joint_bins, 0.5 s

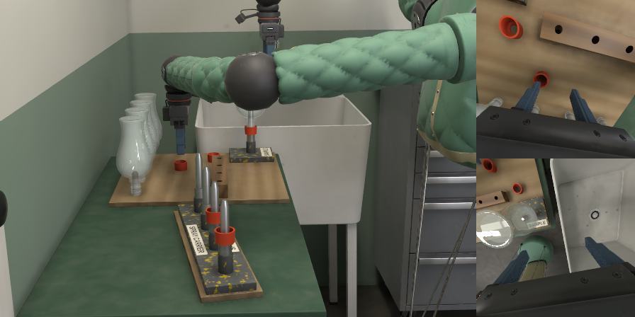R joints -8 114 7 132 -73 73 -137, 525 -440 281, 0 0 -100, 0 -100 0, 110. L joints 83 6 -92 80 -96 86 -106, 785 -212 86, -1 0 -100, 1 100 0, 59. Torso joints 644. Base. Camera 706 1568 553, -4 -96 -27, -100 5 -1

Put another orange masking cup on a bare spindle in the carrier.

128 128 128 128 128 128 128 255 124 116 125 112 125 124 125 136 128 128 128 128
